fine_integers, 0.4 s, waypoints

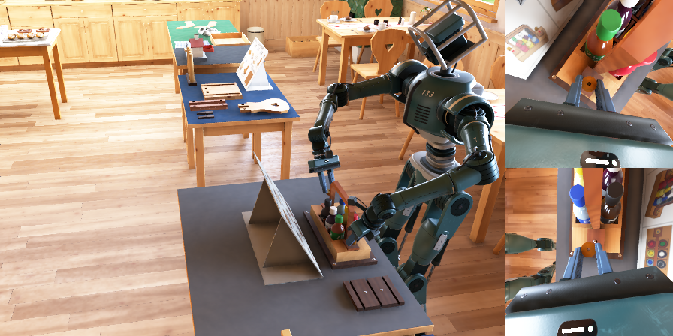R 492 115 967, -12 46 -88, 97 24 -1, 24. L 499 385 929, 20 -43 -88, -91 -41 -1, 25. Base. Camera 1097 1603 1904, -18 -86 -47, -98 20 1
49216,11548,96707,-16753,-21381,-4187,2434,49943,38527,92908,23683,-15304,5964,2488,0,0,0

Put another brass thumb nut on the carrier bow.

50243,13745,95055,-16684,-21472,-4256,0,49953,38521,92816,23734,-15252,5955,0,4,2,5
